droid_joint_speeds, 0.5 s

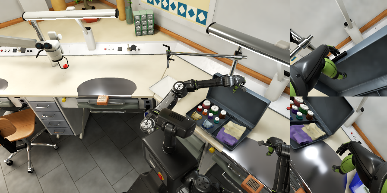R joints 82 58 -56 95 84 -76 4, 544 -275 166, 6 4 -100, 86 50 7, 46, tips 15 16 125, 24 77 125, 7 77 126, -10 40 67, -21 39 59. L joints 111 15 -96 54 63 -63 54, 732 114 267, 35 3 -94, -93 -11 -35, 74, tips 15 -2 124, 24 -91 126, 6 -91 125, -10 -40 66, -21 -39 60. Torso joints 355. Base. Camera -316 -392 1235, 35 61 -71, 83 -55 -6

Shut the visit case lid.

[0.00, -0.01, 0.00, -0.01, 0.00, 0.00, 0.00, 0.52, 0.000, 0.000, 0.000, 0.000, 0.000, 0.000, 0.000, 0.000, 0.000, 0.000, 0.000, 0.000, 0.000, 0.000, 0.000, -0.05, -0.01, 0.01, -0.03, 0.01, 0.00, -0.02, 0.23, 0.000, 0.000, 0.000, 0.000, 0.000, 0.000, 0.000, 0.000, 0.000, 0.000, 0.000, 0.000, 0.000, 0.000, 0.000, 0.000, 0.000, 0.000, 0.000]
